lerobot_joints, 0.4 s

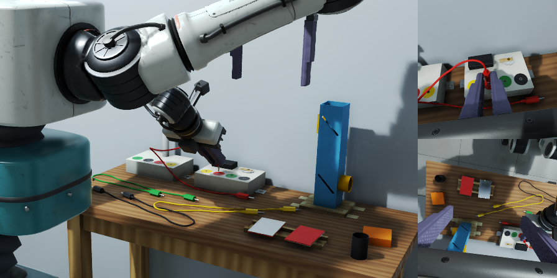R joints 133 55 -110 97 -64 103 -140, 429 -309 314, 0 0 -100, 0 100 0, 128. L joints 95 -14 -121 74 -132 66 -72, 593 -119 76, 77 -3 -64, -4 -100 0, 13. Torso joints 305. Base. Camera -644 -724 493, 86 44 -26, 46 -89 2
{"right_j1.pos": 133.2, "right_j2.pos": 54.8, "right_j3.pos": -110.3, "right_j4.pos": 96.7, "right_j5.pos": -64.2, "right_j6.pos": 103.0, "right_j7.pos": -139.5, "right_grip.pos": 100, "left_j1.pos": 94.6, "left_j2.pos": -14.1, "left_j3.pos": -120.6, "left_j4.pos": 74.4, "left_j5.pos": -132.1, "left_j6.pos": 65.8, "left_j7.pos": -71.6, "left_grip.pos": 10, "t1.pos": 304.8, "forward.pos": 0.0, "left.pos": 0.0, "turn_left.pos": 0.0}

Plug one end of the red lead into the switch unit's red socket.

{"right_j1.pos": 133.0, "right_j2.pos": 54.9, "right_j3.pos": -110.5, "right_j4.pos": 96.9, "right_j5.pos": -64.4, "right_j6.pos": 102.6, "right_j7.pos": -139.5, "right_grip.pos": 100, "left_j1.pos": 90.6, "left_j2.pos": -14.0, "left_j3.pos": -120.2, "left_j4.pos": 72.5, "left_j5.pos": -135.4, "left_j6.pos": 66.1, "left_j7.pos": -72.3, "left_grip.pos": 0, "t1.pos": 307.8, "forward.pos": -0.1, "left.pos": 0.0, "turn_left.pos": 0.0}
